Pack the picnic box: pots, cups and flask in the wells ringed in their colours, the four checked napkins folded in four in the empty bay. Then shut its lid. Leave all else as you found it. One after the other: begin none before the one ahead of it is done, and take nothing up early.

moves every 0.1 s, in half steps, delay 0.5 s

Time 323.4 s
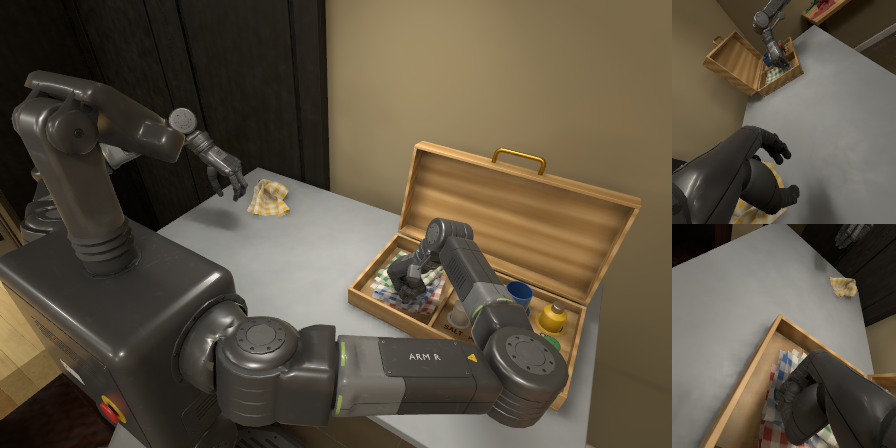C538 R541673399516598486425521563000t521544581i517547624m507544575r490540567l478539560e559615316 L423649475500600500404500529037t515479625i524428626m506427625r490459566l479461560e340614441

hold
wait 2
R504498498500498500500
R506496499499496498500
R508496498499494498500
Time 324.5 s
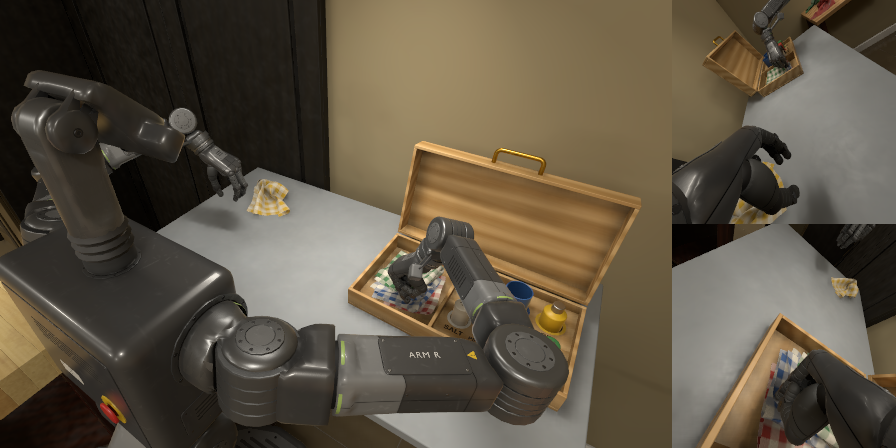C538 R541673400517598486424522561000t521544581i517547624m507544575r490540567l478539560e559614317 L423649475500600500404500529037t515479625i524428626m506427625r490459566l479461560e340614441

R508496494499494498500
R507496488
R503494483499498498500
R499494480
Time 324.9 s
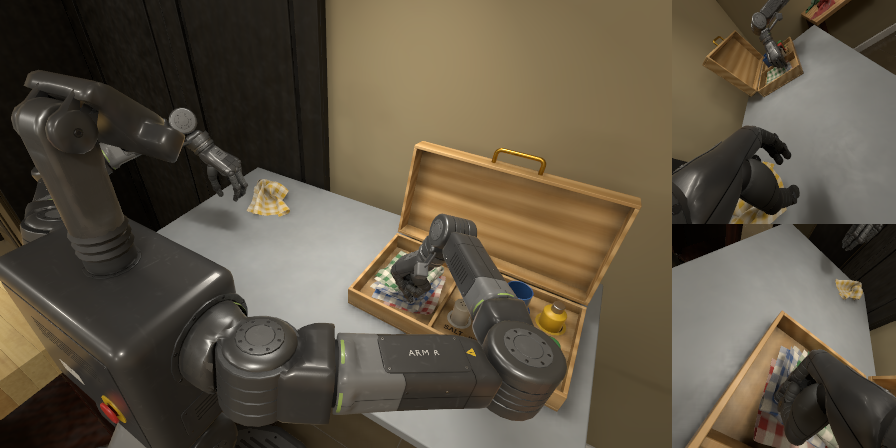C538 R543672400518597486421523558000t521544581i517547624m507544575r490540567l478539560e559614318 L423649475500600500404500529037t515479625i524428626m506427625r490459566l479461560e340614441

R495494480500500500500
R493496481500504500500
R491496482500506500500
R489496483
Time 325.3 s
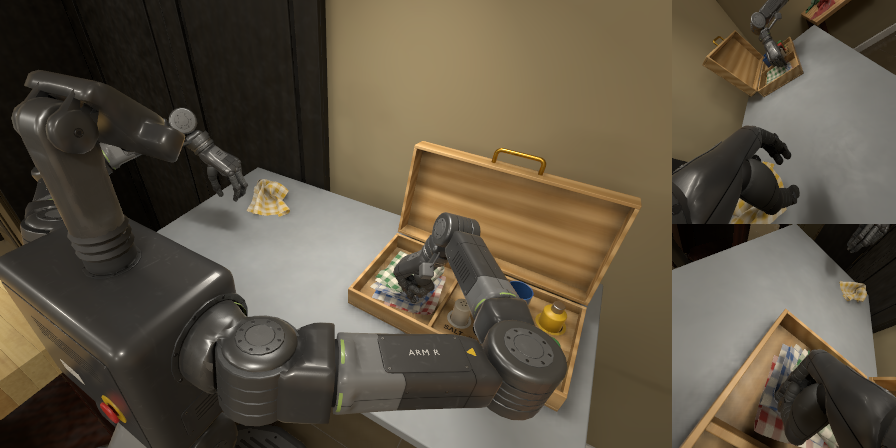C538 R545672398520597487420524555000t521544581i517547624m507544575r490540567l478539560e559614318 L422649475500600500404500529037t515479625i524428626m506427625r490459566l479461560e340614441

R489496483500504500500
R491496486500504500500
R494496492501504502500
hold
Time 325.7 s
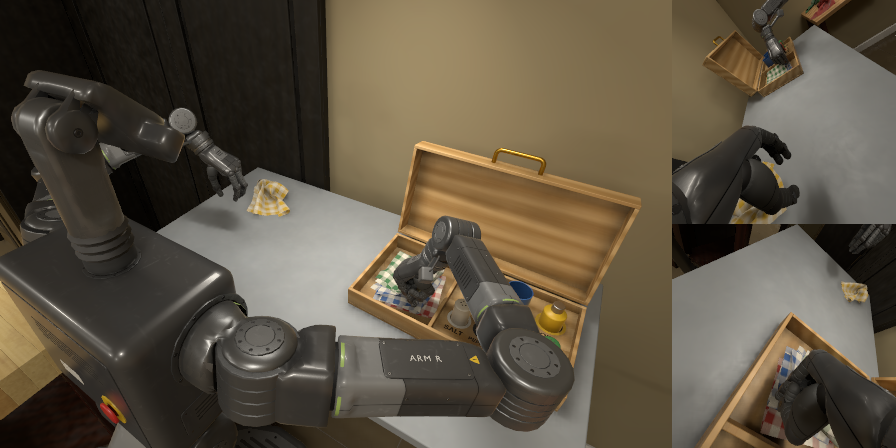C538 R544671395520597486421524556000t521544581i517547624m507544575r490540567l478539560e559613315 L422649475500600500404500529037t515479625i524428626m506427625r490459566l479461560e340614441

R498498496500500500500
hold
hold
R500488500501500502500
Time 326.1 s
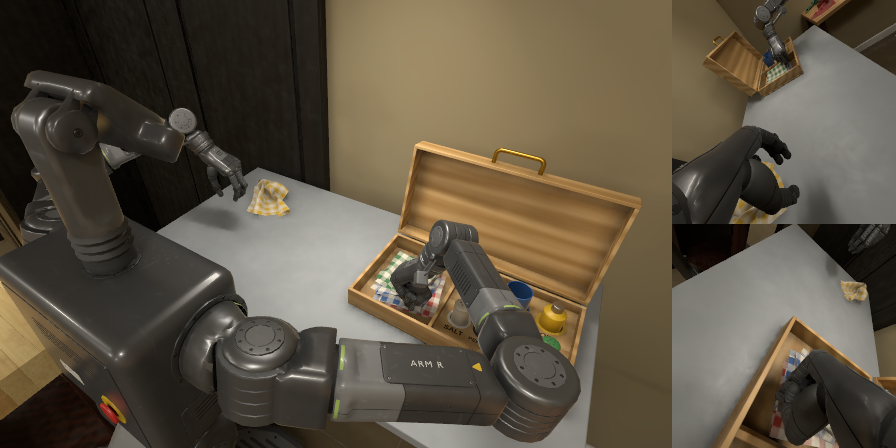C538 R542671392520597485422525558000t521544581i517547624m507544575r490540567l478539560e559613311 L422649475500600500404500529037t515479625i524428626m506427625r490459566l479461560e340614441

R500474500504502503500
R501456502505506506500
R497444504508510507500
R496438511509516509500
R494440514510522511500
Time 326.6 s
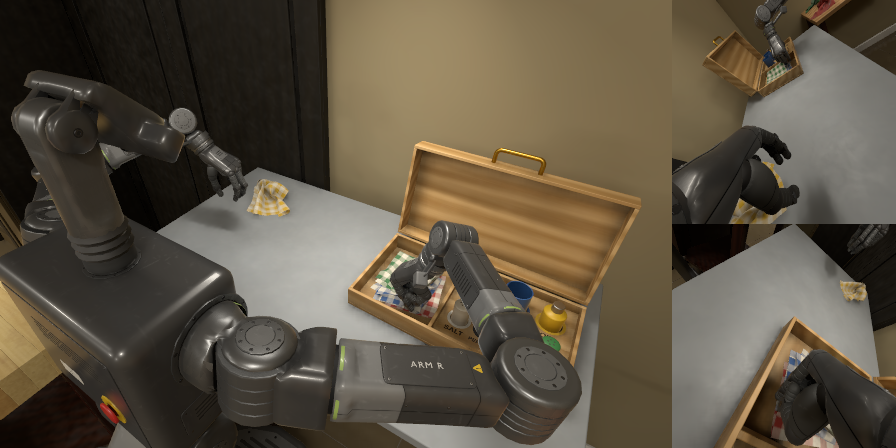C538 R542671392519597485422524558000t521544581i517547624m507544575r490540567l478539560e559613311 L423649475500600500404500529037t515479625i524428626m506427625r490459566l479461560e340614441

R494444519510526511500e501482488
R494454519511526508500
R494458519510526506500
R493460517508526507500
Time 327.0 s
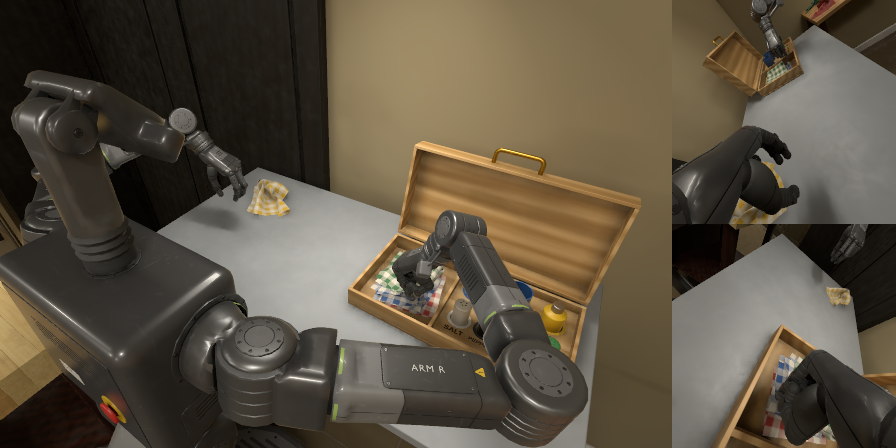C538 R542661393514598489425518563000t521544581i517547624m507544575r490540567l478539560e559611309 L423649475500600500404500529037t515479625i524428626m506427625r490459566l479461560e340614441

R494462516508524507500
R494468514507522505500
R495476509506516504500
R496484506504510503500
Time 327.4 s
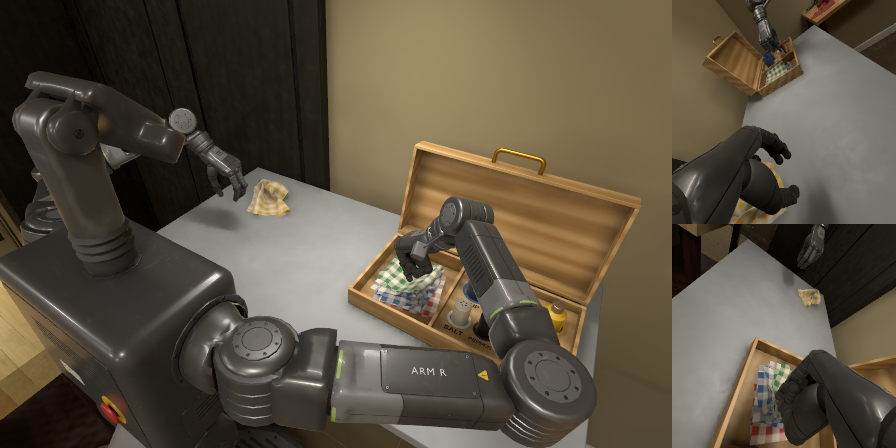C538 R540651397506600494437508577000t521544581i517547624m507544575r490540567l478539560e559608307 L423649475500600500404500529037t515479625i524428626m506427625r490459566l479461560e340614441

hold
R498496501
hold
hold
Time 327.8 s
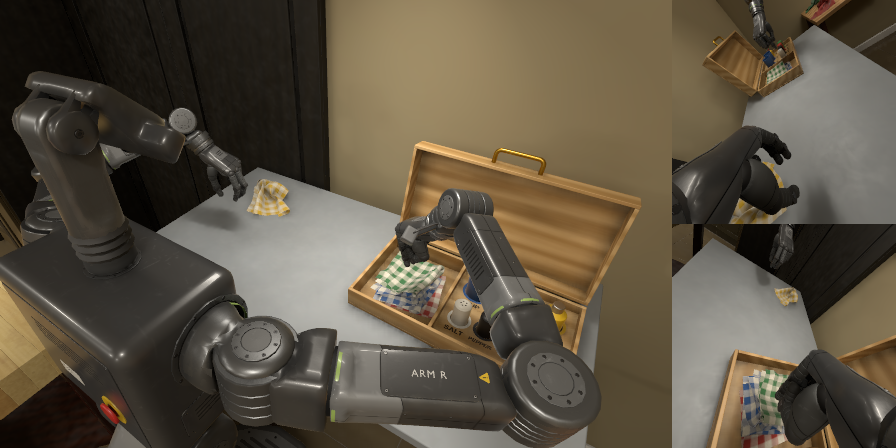C538 R539644401501600499450502587000t521544581i517547624m507544575r490540567l478539560e559607306 L423649475500600500404500529037t515479625i524428626m506427625r490459566l479461560e340614441

R496506497
R494516496500496500500
R488532497500492500500
R484544499500490500500
R479556499500488500500
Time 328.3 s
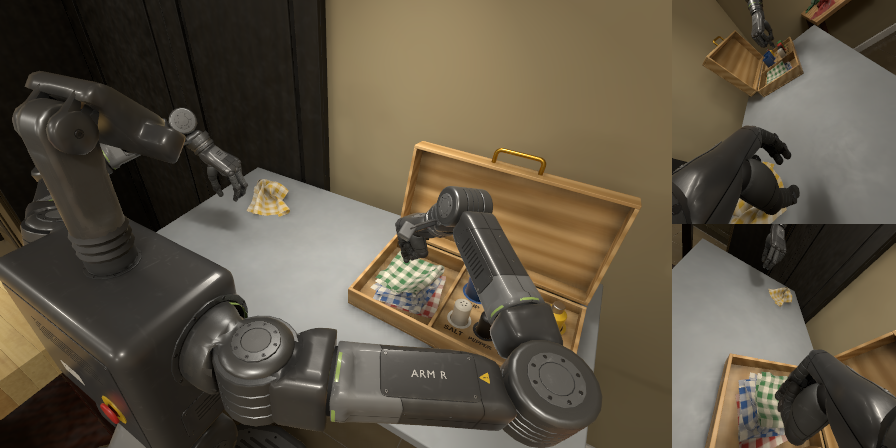C538 R539643402500600500453500588000t521544581i517547624m507544575r490540567l478539560e559606306 L423649475500600500404500529037t515479625i524428626m506427625r490459566l479461560e340614441

R478566500502486499500
R478570500502486499500e499518507
R478570500500486500500
R482560500500490500500
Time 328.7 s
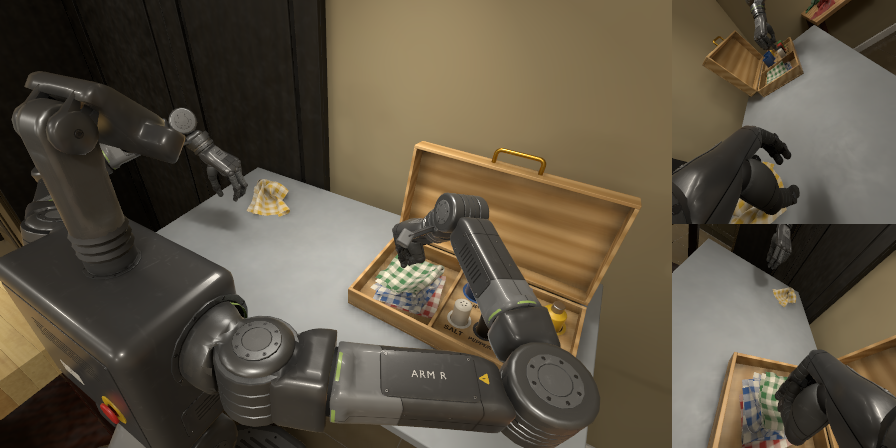C538 R537647402500600500450500586000t521544581i517547624m507544575r490540567l478539560e559607306 L422649475500600500404500529037t515479625i524428626m506427625r490459566l479461560e340614441

R488552499
R495538498
R496524497
R499514498
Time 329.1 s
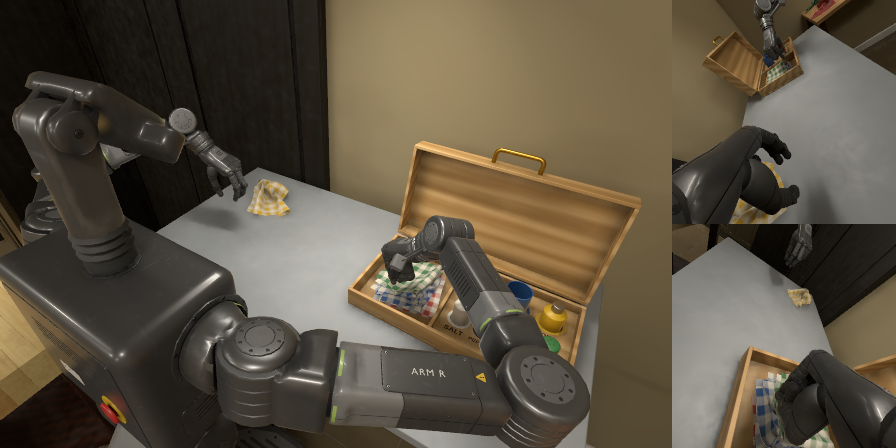C538 R532662402500600500441500581000t521544581i517547624m507544575r490540567l478539560e559612307 L422649475500600500404500529037t515479625i524428626m506427625r490459566l479461560e340614441

R499510498
R497508499
R497508499
hold
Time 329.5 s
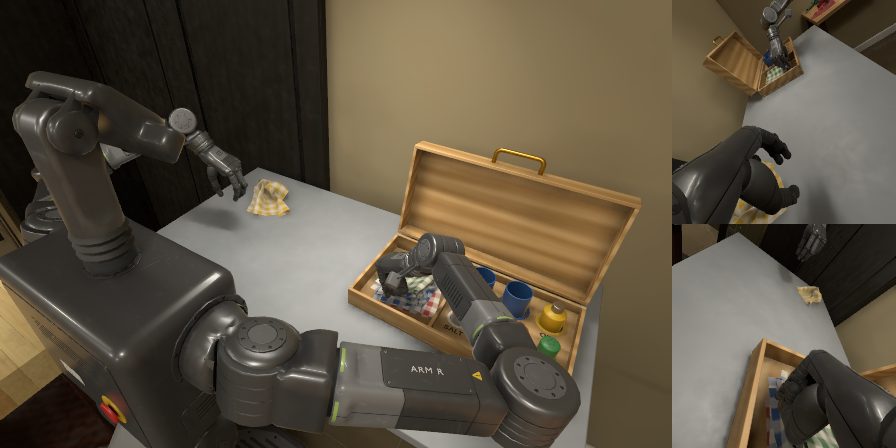C538 R530672402500600500439500579000t521544581i517547624m507544575r490540567l478539560e559615309 L423649475500600500404500529037t515479625i524428626m506427625r490459566l479461560e340614441

hold
hold
R496498502
R491498504
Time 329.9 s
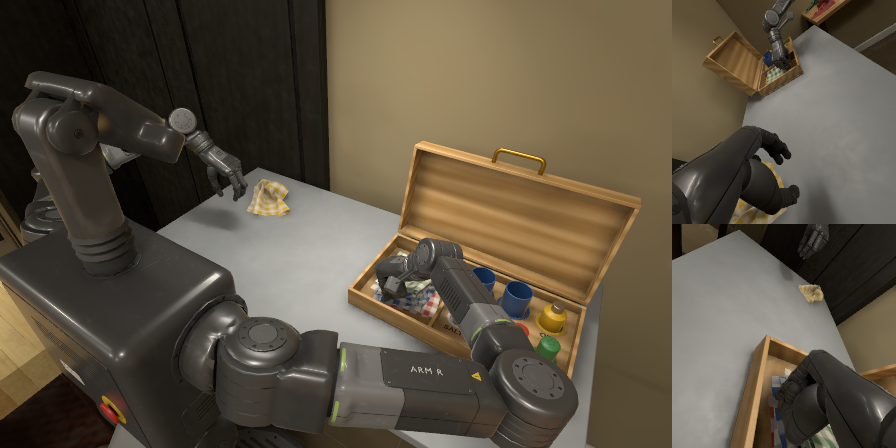C538 R530674402500600500439500579000t521544581i517547624m507544575r490540567l478539560e559617309 L422649475500600500404500529037t515479625i524428626m506427625r490459566l479461560e340614441

R487498506
R487498506
R487498506
R489498505
hold
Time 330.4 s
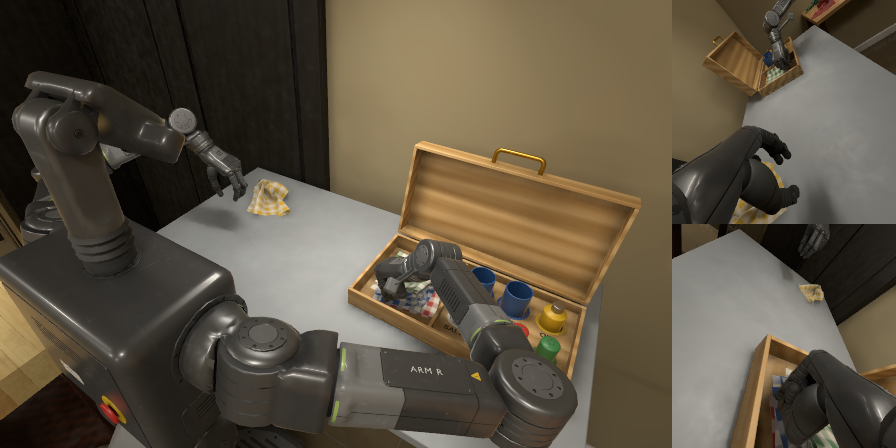C538 R530675402500600500439500579000t521544581i517547624m507544575r490540567l478539560e559617309 L422649475500600500404500529037t515479625i524428626m506427625r490459566l479461560e340614441

hold
hold
R499490498 L503500501t500501500i500499500m500499500
R499478498 L505502506
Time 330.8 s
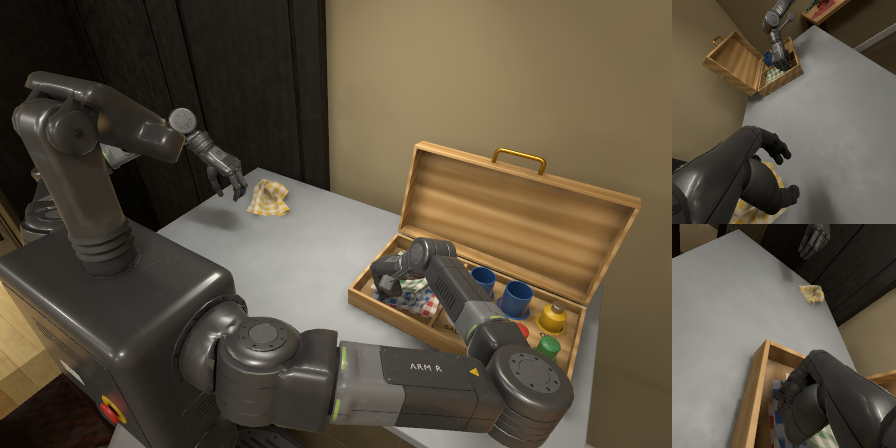C538 R527675404500600500439500579000t521544581i517547624m507544575r490540567l478539560e559617311 L422649475500600500404500529037t515479625i524428626m506427625r490459566l479461560e340614441

R499464498 L508506512500498500500
R501452497500498500500 L511510517500496500500
R499436498e503474501 L513516522500494500500
R494426501e503470505 L516518528502494499500
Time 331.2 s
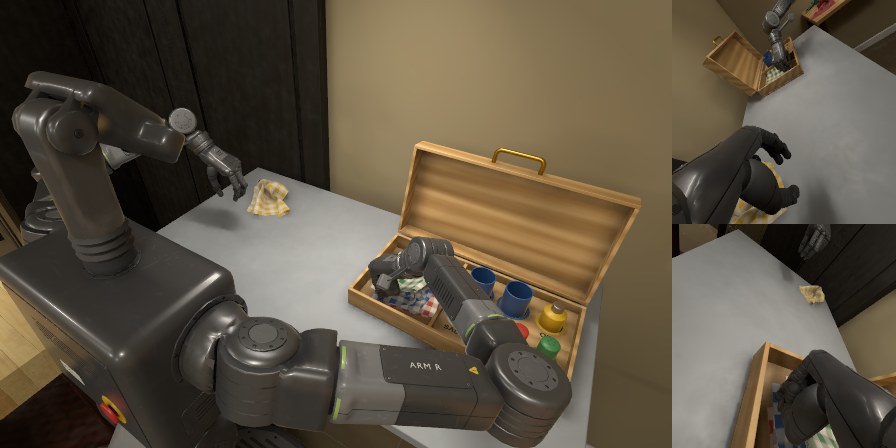C538 R526675405500600500439500579000t521544581i517547624m507544575r490540567l478539560e559617312 L423649475500600500404500529037t515479625i524427626m506427625r490459566l479461560e340614441

R473424509500496500500e502474519 L521520534502494499500
R452432519500490500500e501480539 L524524540501492502500
R434444528500488500500 L526528545501492502500
R425456532500486500500 L528530549502492499500
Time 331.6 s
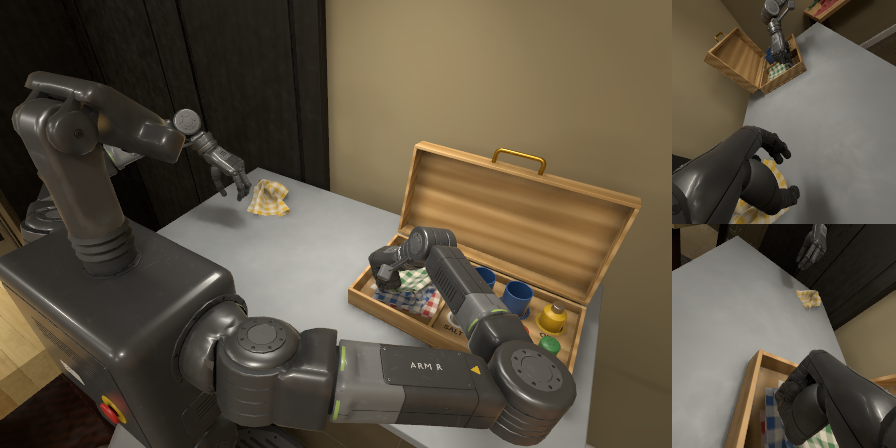C538 R527667404500600500438500579000t521544581i517547624m507544575r490540567l478539560e559616311 L425651479500600499404500527038t515480625i524427626m506426625r490459566l479461560e342615442

R418466533500484500500 L528534544502492499500
R417472531501484502500 L524534535502492499500
R420484528501484502500 L516534523
R423494524500486500500e481492567 L510534515502496499500
